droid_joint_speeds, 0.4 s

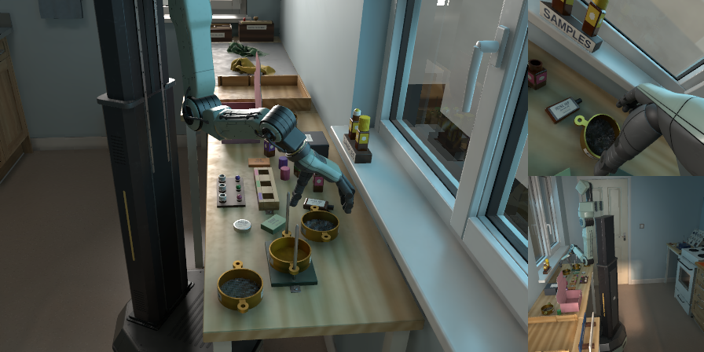R joints 28 0 109 28 -85 -49, 511 -109 94, -2 0 -100, 91 41 -2, 115, tips 19 -13 148, 27 125 149, 5 126 150, -16 126 146. Torso joints 795. Base. Camera 781 -1181 770, -33 81 -48, 92 38 2

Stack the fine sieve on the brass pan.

[0.00, 0.03, -0.04, 0.03, 0.01, -0.04, 0.00, 0.000, 0.000, 0.000, 0.000, 0.000, 0.000, 0.000, 0.000, 0.000, 0.000, 0.000, 0.000, 0.000, 0.000, 0.000, 0.000]
